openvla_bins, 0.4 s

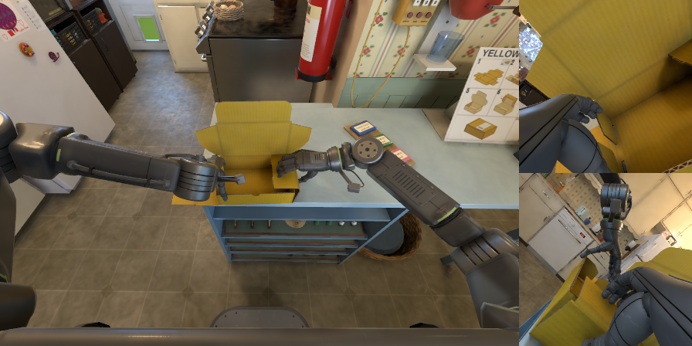R 87 12 585, -49 44 75, -87 -30 -39, 55, tips 12 4 105, 18 72 105, 4 73 105, -10 74 102, -23 74 92. L -101 20 580, 13 52 84, 18 82 -54, 81, tips 12 18 99, 18 -95 101, 4 -96 101, -11 -97 99, -23 -92 83. Base. Head 0 52. Camera 1343, 0 -60 -80

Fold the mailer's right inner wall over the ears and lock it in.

126 133 135 128 159 104 134 129 134 128 128 122 128 128 127 128 128 122 128 128 123 128 128 128 128 128 128 128 255 128 128 128 128 127 128 128 128 128 128 128 128 128 128 128 128 128 128 128 128
